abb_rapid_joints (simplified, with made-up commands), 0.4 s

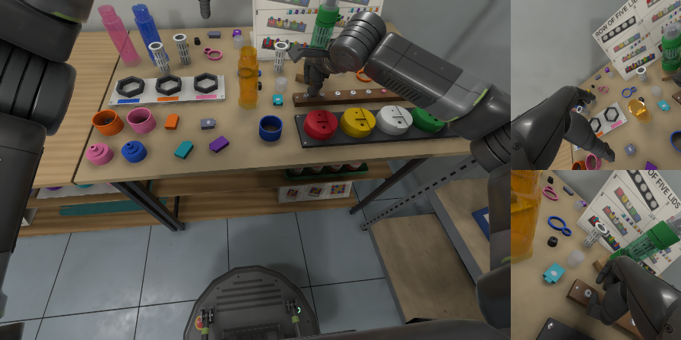R joints 87 45 -73 95 51 -72 51, 635 -217 842, 6 0 -100, 100 0 6, 9, tips 17 30 106, 18 64 107, 6 44 74, -10 40 66, -21 39 59. L joints 104 6 -47 75 44 -111 46, 604 26 1077, 0 0 -100, -100 0 0, 96, tips 15 12 123, 21 -106 124, 4 -106 125, -13 -107 122, -28 -104 102. Torso joints 171. Base. Camera 159 -10 1234, 50 -7 -86, -10 -99 2
T_ROB_R: MoveAbsJ [87.3,44.9,-72.8,95.2,50.5,-71.6,50.8], v10, fine, tool0;
T_ROB_R: g_MoveTo 9.5;
T_ROB_R: Set_thumb [17.4,29.5,105.7];
T_ROB_R: Set_index [17.8,64.0,107.2];
T_ROB_R: Set_middle [6.3,43.9,73.7];
T_ROB_R: Set_ring [-9.8,39.8,65.8];
T_ROB_R: Set_little [-21.1,38.8,59.4];
T_ROB_L: MoveAbsJ [103.7,5.7,-47.1,74.6,43.8,-111.1,46.4], v10, fine, tool0;
T_ROB_L: g_MoveTo 96.0;
T_ROB_L: Set_thumb [15.0,12.0,123.1];
T_ROB_L: Set_index [21.1,-105.6,124.2];
T_ROB_L: Set_middle [4.0,-106.2,125.3];
T_ROB_L: Set_ring [-12.6,-106.9,121.5];
T_ROB_L: Set_little [-28.2,-104.4,102.2];
Set_torso [171.0];
Set_base [0.0,0.0,0.0];

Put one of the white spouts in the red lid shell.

T_ROB_R: MoveAbsJ [84.6,45.0,-73.4,95.1,48.3,-69.4,51.7], v60, fine, tool0;
T_ROB_R: g_MoveTo 11.3;
T_ROB_R: Set_thumb [17.5,28.4,106.3];
T_ROB_R: Set_index [17.5,65.9,107.6];
T_ROB_R: Set_middle [6.2,43.7,73.7];
T_ROB_R: Set_ring [-10.4,39.9,66.1];
T_ROB_R: Set_little [-21.1,39.4,59.7];
Set_base [0.0,-0.2,0.0];
